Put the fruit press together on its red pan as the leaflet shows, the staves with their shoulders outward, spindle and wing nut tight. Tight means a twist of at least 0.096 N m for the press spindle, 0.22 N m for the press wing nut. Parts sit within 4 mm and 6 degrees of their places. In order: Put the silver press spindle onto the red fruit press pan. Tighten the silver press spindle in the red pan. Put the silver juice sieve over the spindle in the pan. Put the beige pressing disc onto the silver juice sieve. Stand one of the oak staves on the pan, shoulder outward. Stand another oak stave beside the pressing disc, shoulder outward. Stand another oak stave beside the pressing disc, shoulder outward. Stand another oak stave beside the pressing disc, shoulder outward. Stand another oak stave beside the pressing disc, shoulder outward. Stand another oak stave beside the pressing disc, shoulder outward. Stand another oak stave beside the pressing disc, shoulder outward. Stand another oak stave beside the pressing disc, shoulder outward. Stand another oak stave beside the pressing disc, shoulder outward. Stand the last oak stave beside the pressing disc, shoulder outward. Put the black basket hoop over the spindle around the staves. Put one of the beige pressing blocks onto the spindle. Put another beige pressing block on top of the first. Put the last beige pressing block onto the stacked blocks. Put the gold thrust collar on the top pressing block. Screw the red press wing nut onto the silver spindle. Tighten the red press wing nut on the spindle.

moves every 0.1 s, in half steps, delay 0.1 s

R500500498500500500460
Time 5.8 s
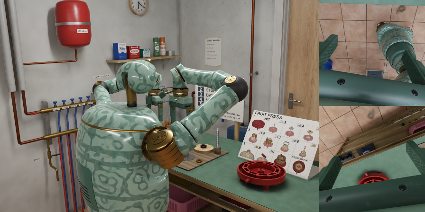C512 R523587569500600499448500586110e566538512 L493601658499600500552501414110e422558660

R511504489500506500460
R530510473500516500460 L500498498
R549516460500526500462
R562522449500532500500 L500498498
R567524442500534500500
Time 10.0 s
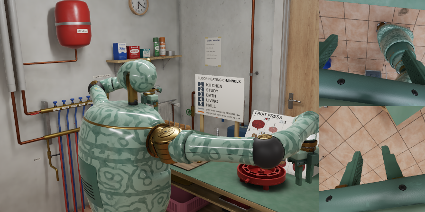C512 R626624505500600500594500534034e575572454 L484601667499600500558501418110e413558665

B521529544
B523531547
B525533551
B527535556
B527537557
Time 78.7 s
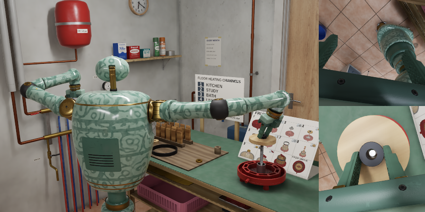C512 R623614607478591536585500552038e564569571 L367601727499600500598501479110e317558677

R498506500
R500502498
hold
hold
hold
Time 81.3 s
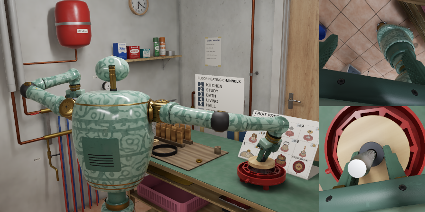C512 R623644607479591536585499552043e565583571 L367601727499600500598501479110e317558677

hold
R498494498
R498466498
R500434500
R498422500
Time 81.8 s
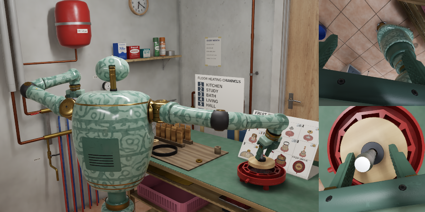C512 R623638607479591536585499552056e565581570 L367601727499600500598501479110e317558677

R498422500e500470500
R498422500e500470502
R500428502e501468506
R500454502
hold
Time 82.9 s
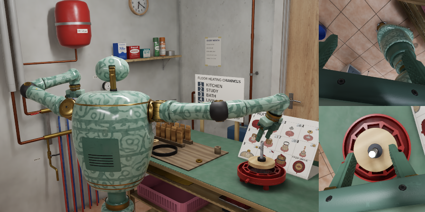C512 R623617607479591536585499552056e564571571 L367601727499600500598501479110e317558677

R475478536498520500500
R470488545498524498500
R473498542498528498500
R480502530496532500500e484524479
R484502525496536500500e487526483
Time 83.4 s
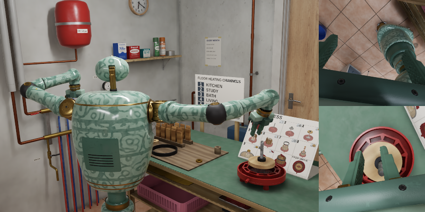C512 R616614617487592537594500535028e559573565 L367601727499600500598501479110e317558677

R481504532496538498500
R473506540494536499500
R464506551494536501500
R461508556496536502500
R461510556496536500500e504520504
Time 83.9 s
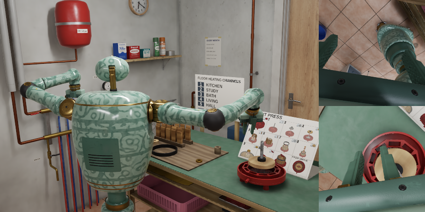C512 R609616628500594534600500501028e557579561 L367601727499600500598501479110e317558677

R463510555496538500500e511518511
R463508555496536502500e515510515
R461510556496536502500e520506520
R459510556496538502500e527504532
R459508556496536504500
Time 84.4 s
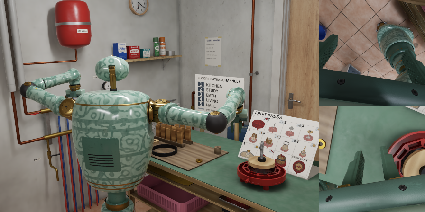C512 R598619643510595528594500466028e560582565 L367601727499600500598501479110e317558677

R459508556496536504500
R458510554494536504500
R458510554496536504500
R459510556496538504500
R459508556496538504500
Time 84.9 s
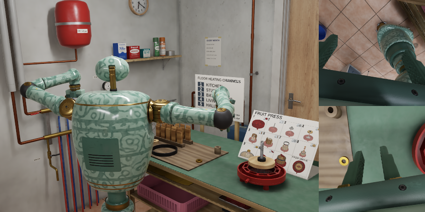C512 R587622658516597519577500436028e569581577 L367601727499600500598501479110e317558677

R457508556496536504500
R456510554498534504500
R458510554498536504500
R459508556499536506500
R457508556499536506500
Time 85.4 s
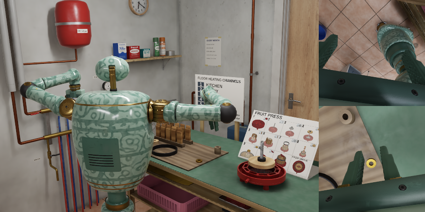C512 R575624673517598510549500413028e578580598 L367601727499600500598501479110e317558677

R456510554499536506500
R456510554499536506500
R455508556499536506500
R455508556501536506500e497494579
R457510556500536504500
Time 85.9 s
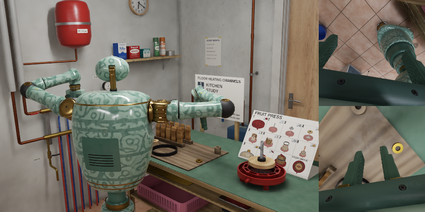C512 R563627689514599502516500401028e580580621 L367601727499600500598501479110e317558677

R456508554500534504500
R456510554502534506500
R457508556502536506500
R457508556502536506500
R455508556502536506500
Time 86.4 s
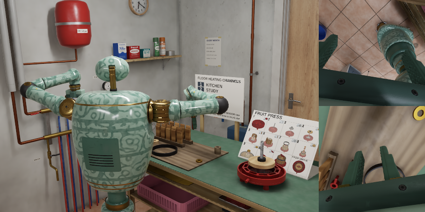C512 R551630705509600498481500402028e577580641 L367601727499600500598501479110e317558677

R454510554502536506500
R456510554504536506500
R457508556504536506500
R457508558504534506500
R457510558504534504500
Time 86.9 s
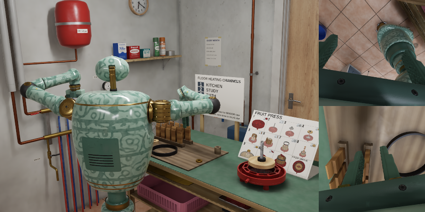C512 R538633721503600497448499415028e569584658 L367601727499600500598501479110e317558677

R462508551504532504500
R469506539504526504500
R480504524504516502500
R493500509502506500500
hold
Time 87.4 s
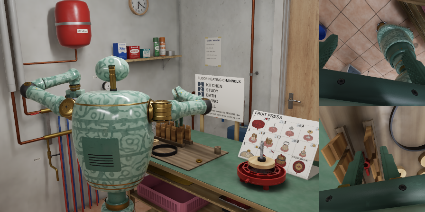C512 R529635733500600500427500431028e561588669 L367601727499600500598501479110e317558677

hold
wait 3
R502500500
hold
hold
hold
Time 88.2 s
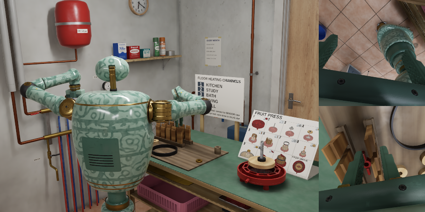C512 R529635733500600500427500432028e561588669 L367601727499600500598501479110e317558677

R504522498
R506544498
R506552499
R502548500
R500530498
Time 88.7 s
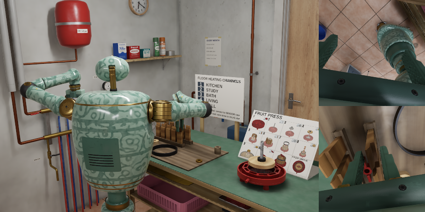C512 R530644733500600500427500432028e561592668 L367601727499600500598501479110e317558677

hold
R500500500
R500500500500500500472
hold
hold
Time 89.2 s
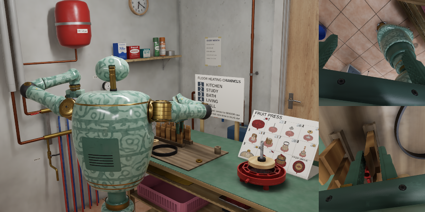C512 R530647733500600500427500432014e561594668 L367601727499600500598501479110e317558677

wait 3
R500496500
R500480500
R502462496
R514444481502496500500
R529436463500492500500
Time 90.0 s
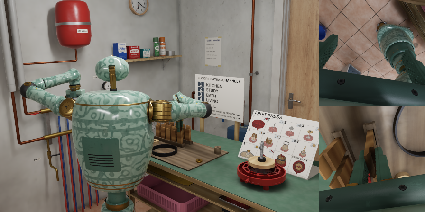C512 R530643733500600500427500432013e561592668 L367601727499600500598501479110e317558677

R538448453500486498500
R542464446500478500500
R545474442498472500500
R551474437498468500500
R556472429498470500500
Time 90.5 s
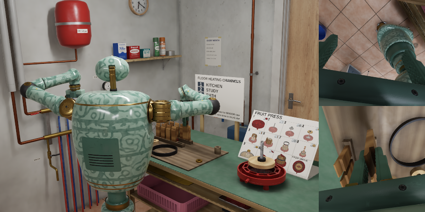C512 R540630720500600501440501420013e571585655 L367601727499600500598501479110e317558677

R563470418498470500500
R565470416498472500500
R565470416498472500500
R567470418500472500500
R565470418500472498500
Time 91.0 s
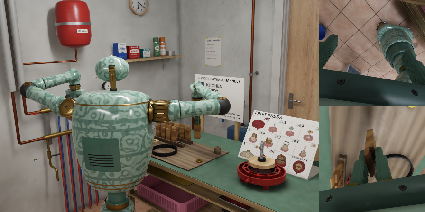C512 R557622699499600500464500407013e579580631 L367601727499600500598501479110e317558677

R565470416498472498500
R565470416498472500500
R565470416498472500500
R565470418498472498500
R565470418498472498500
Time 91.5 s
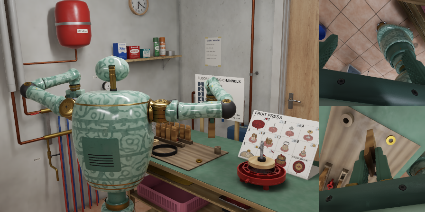C512 R575614677499600500491500400013e580579607 L367601727499600500598501479110e317558677

R565472418498472500500
R565472418500472500500
R565472416500472500500e479478444
R565470416498472498500e475460442
R565470418498472498500e471450446
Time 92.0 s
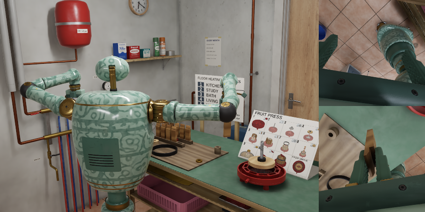C512 R593606654499600500518501402013e575577589 L367601727499600500598501479110e317558677

R565470418500472498500
R565468418500472498500
R563470418500472498500
R563472418500474498500
R563472418498472498500
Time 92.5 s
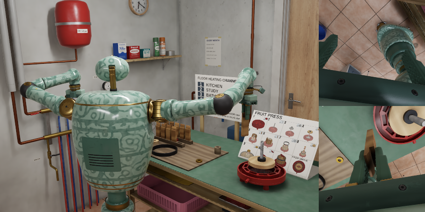C512 R611598632499600500544500410013e568565579 L367601727499600500598501479110e317558677

R562474421498468498500e492470503
R553480433500466498500e497480506
R545488442500464498500e501482510
R543496444498466498500e505486514
R547504440498472500500
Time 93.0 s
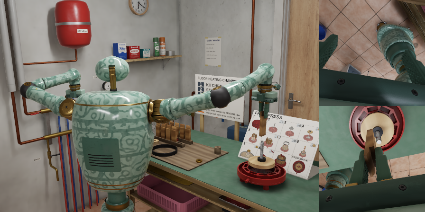C512 R627592612500600500570500428013e566557579 L367601727499600500598501479110e317559677

R551528437500474500500
R549552438500476498500
R533560459498480498500
R515554483498484500500
R504532496498490500500
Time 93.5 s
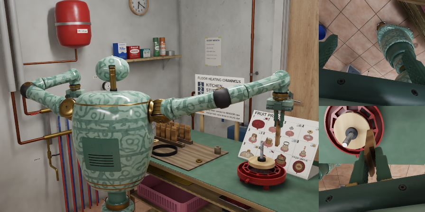C512 R639601597500600500585500447013e569560583 L368601727499600500598501479110e317558677

R500510500
hold
hold
R500532504500500498500
R503564508500500496500
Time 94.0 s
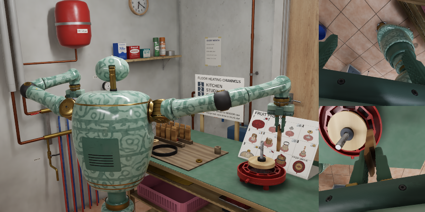C512 R640605597500600499587499451013e570562583 L367601727499600500598501479110e317558677

R502574506e496544480
R500574502
R498572500
R498566500
R500540500
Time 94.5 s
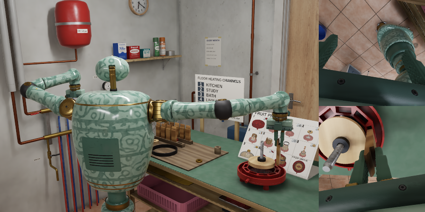C512 R640625598501600499587498451013e569572578 L367601727499600500598501479110e317558677

hold
hold
R498498500
hold
R498504500
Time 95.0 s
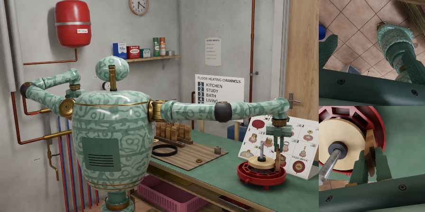C512 R640631598502600499587498451013e569574578 L367601727499600500598501479110e317558677

R498506500502498500500
R498508500
R500508498
R500508498
R500510500
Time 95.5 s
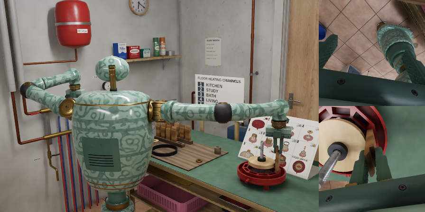C512 R639633598502600500588499452013e569575578 L367601727499600500598501479110e317558677

R500510500
R500508500
R500508500
R500508500
R500508500
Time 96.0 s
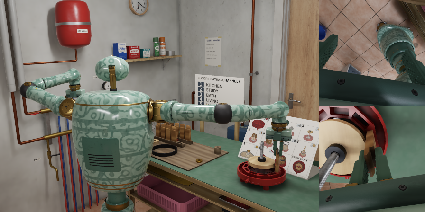C512 R639635598502600500588499452013e569576578 L367601727499600500598501479110e317558677

R500510500
R500510500
R500508500
R500508500
R500508500
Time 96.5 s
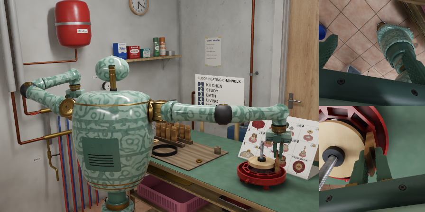C512 R639638598502600500588499452013e569577578 L367601727499600500598501479110e317558677

hold
R500502500
hold
hold
R500500500
hold
hold
hold
R500500500500500500515
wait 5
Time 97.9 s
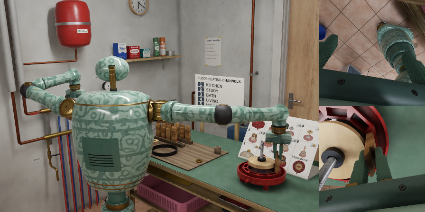C512 R639639598502600500588499452013e569577578 L367601727499600500598501479110e317558677

hold
hold
R500492500
R500478500
R500460500500502500500
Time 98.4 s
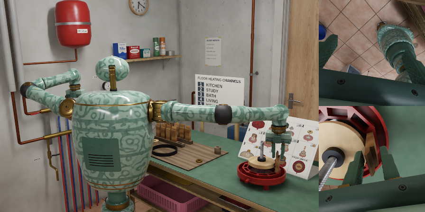C512 R639638598502600500588499452028e569577578 L367601727499600500598501479110e317558677

R498440500500504500500
R493428509500510500500
R480422528500520500500
R470426547500524500500e494476495
R458446568500522500500
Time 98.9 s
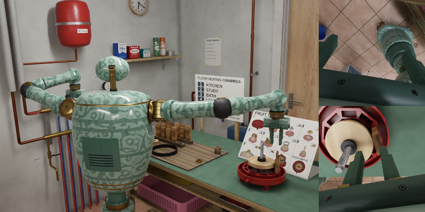C512 R637620602502600500582498443028e568570577 L367601727499600500598501479110e317558677

R454470572500524502500
R461486561500530502500
R466498553502536502500
R463504555502536502500
R455506566500534500500e509518509
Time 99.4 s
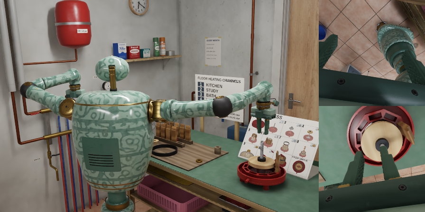C512 R626614619502600499563498422028e568568577 L367601727499600500598501479110e317558677

R450510578500532500500e513522517
R447514587502530502500e516520523
R445514589502528502500e521520532
R445514587500528502500
R443516587500530500500
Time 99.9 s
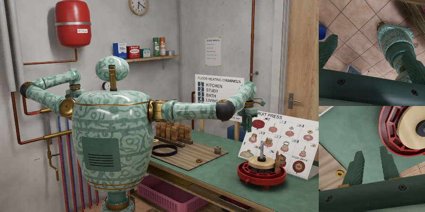C512 R611617642501600499537498407028e571573582 L367601727499600500598501479110e317558677

R443516587502528500500
R443514587502528502500
R443514587502528502500
R445514587502528500500
R445514589500530500500
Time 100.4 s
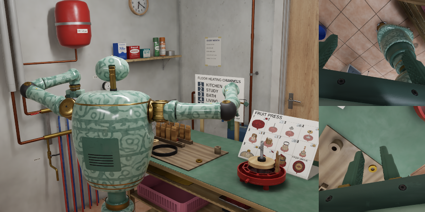C512 R596622666501600499510499401028e577577596 L367601727499600500598501479110e317558677

R445514587500528502500
R443516587502528502500
R443516587502528500500
R445514585502528500500
R445514585502528500500
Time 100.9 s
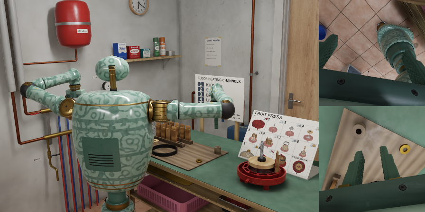C512 R580626691501600499482499402028e580581618 L367601727499600500598501479110e317558677

R445514585502528500500
R443514587502528500500e481512590
R443514587500528500500e475510588
R443514587502530500500
R445516585502528500500
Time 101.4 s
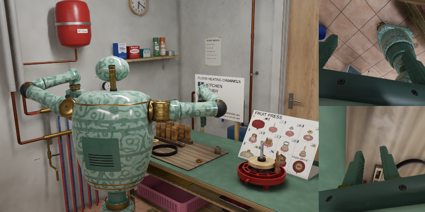C512 R564631715500600499456499410028e576585643 L367601727499600500598501479110e317558677

R445516585502528500500
R445514585502528500500
R445514587502528500500
R450514578502526500500
R459510562502522500500
